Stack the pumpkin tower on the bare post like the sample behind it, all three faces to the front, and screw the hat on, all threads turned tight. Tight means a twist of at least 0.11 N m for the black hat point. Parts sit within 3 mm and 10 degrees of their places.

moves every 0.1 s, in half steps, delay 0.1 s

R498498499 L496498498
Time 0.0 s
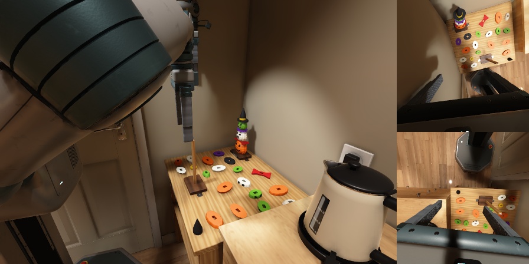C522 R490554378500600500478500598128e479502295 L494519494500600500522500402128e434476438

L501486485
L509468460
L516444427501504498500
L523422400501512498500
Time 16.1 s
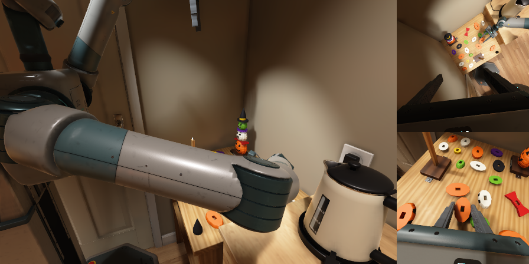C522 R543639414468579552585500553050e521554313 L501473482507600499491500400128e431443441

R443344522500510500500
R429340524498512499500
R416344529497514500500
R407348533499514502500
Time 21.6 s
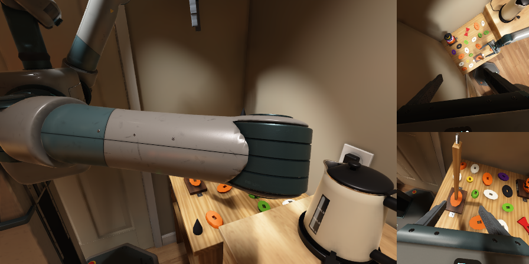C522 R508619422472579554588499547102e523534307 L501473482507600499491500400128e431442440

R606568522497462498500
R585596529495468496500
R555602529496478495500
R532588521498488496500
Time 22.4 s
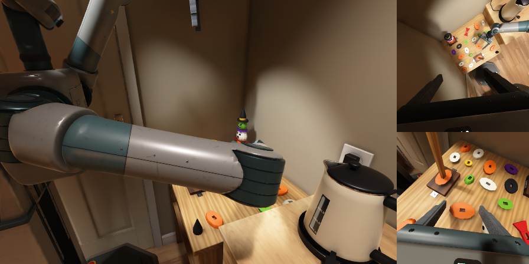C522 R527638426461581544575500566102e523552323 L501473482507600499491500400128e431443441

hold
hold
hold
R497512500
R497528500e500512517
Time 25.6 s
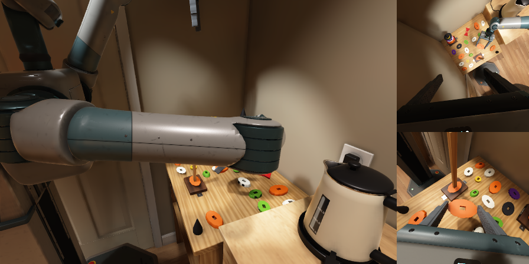C522 R523615428449582527546500589089e525540333 L501473482507600499491500400128e431443441

R442348511499418502500
R429354511499420502500
R416366512499422502500
R397396510499430502500e479442584
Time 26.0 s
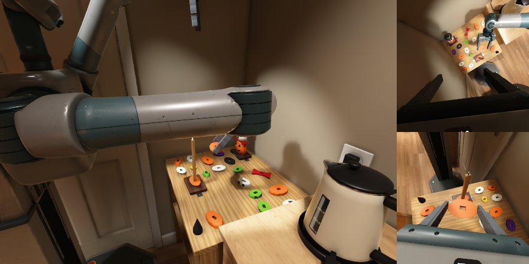C522 R515591430442582503505500600089e524528348 L501473482507600499491500400128e431443441

R384430510499444502500
R387466510499462502500
R406490509499478502500
R438500506
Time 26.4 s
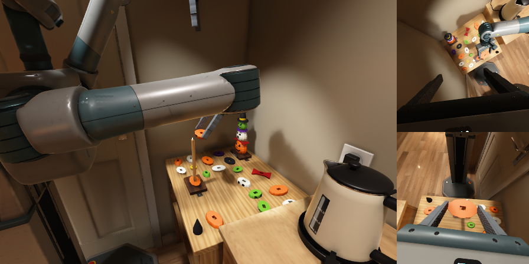C522 R499578432444581483472500596089e522520359 L501473483507600499491500400128e431443441

hold
hold
R493500500
hold
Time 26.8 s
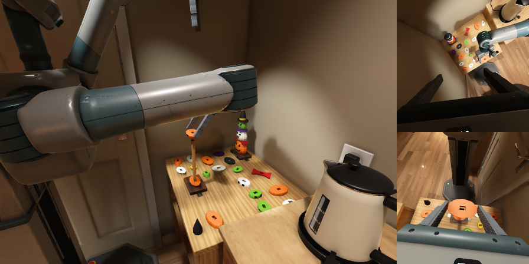C522 R492579432445581481467500595089e521520361 L501473483507600499491500400128e431443441

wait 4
R498500499
hold
hold
R498508499500498500500
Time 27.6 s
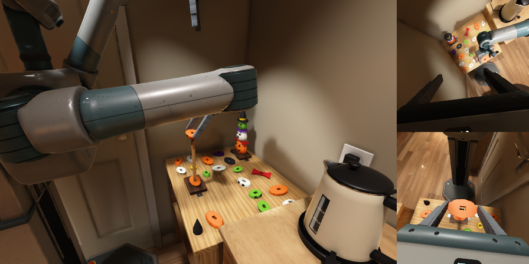C522 R491579432444581481468500595089e521520361 L501473483507600499491500400128e431443441

R498518496
R498526496
R500528497
R498526499
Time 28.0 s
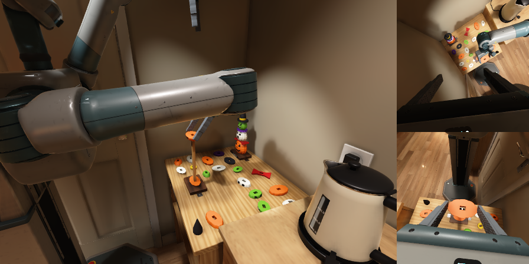C522 R491582432445581480467500594089e521522361 L501473483507600499491500400128e431443441

R498524499
R497528500
R498538499e500520507
R498564499e500532507
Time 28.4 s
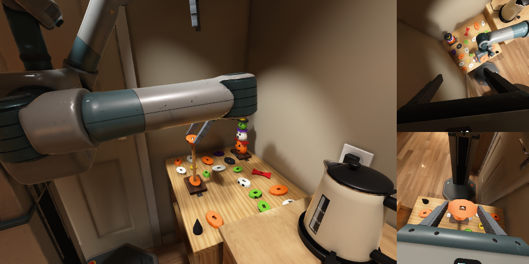C522 R491586432445581480467500594089e521524361 L501473483507600499491500400128e431443441

R498588499
R498614499
R498630499
R498642499
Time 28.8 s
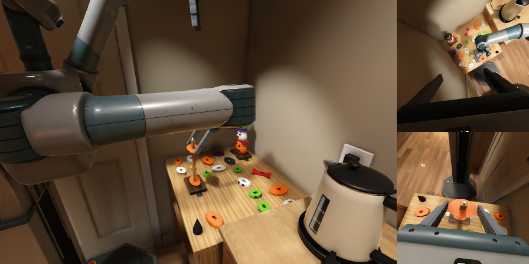C522 R491600432444581480467500594089e521531362 L501473483507600499491500400128e431443441

R498646499
R498642499e486582519
R498630499
R498612499
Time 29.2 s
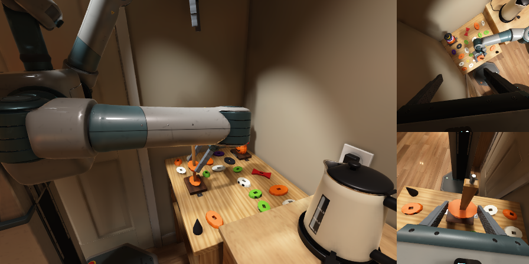C522 R492622432444580480467500594089e520544363 L501473483507600499491500400128e431443441

R498590499
R498564499
R498540499
hold
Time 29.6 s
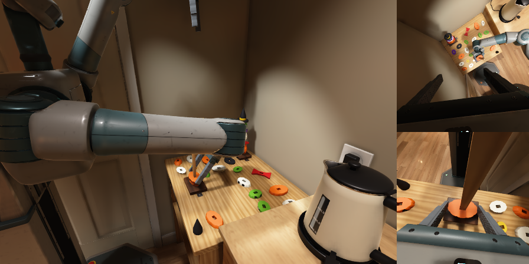C522 R492636432444581480467500594089e518553365 L501473483507600499491500400128e431443441

R497508500501500498510
R497502500501500498509
hold
R498498499
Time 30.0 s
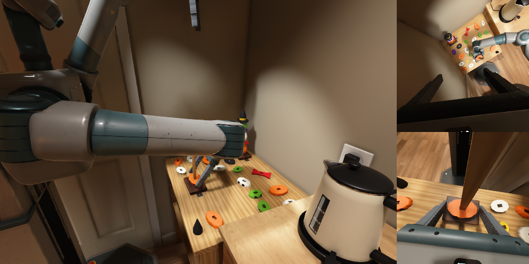C522 R491638432445581480467500594098e517555366 L501473483507600499491500400128e431443441

hold
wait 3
R520472507
R542446517
R570416540499500502500
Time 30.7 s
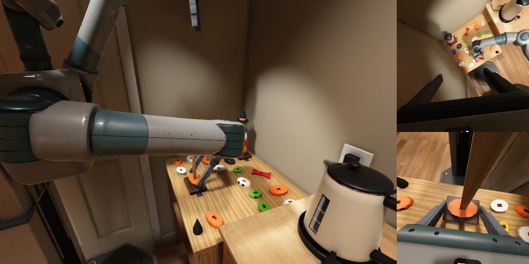C522 R493637432445581480467500594098e518555366 L501473483507600499491500400128e431443441

R581404561499504502475
R577418588499524502500
R560440610499550502500
R536472618500576500500
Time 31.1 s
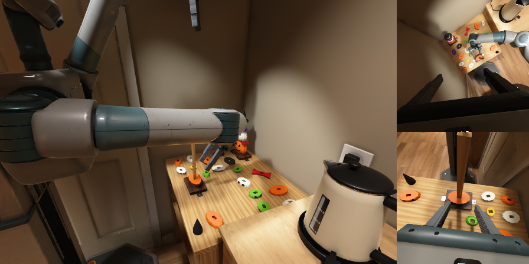C522 R505624443443580483472500596073e515549374 L501473483507600499491500400128e431443441

R521496618500594500500e494510508
R512512614501604498500e510512473
R510520610501608498500e517514458
R508524612501610498500e518512453
